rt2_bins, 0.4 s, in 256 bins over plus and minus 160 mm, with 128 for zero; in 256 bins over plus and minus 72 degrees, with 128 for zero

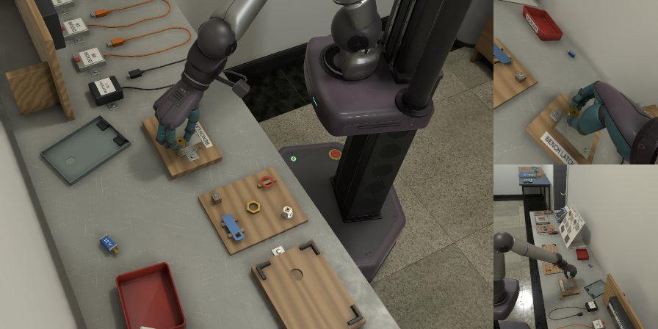R 490 217 60, -1 -1 -100, 83 56 -1, 15, tips 16 32 124, 24 61 125, 6 63 125, -10 43 56, -22 41 51. Base. Camera 526 983 1013, -14 -58 -80, -99 16 6

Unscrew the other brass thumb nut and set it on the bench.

0 128 128 129 129 128 191 253 128 128 128 128 128 128 128 128 128 128 128 128 128 128 128 128 128 128
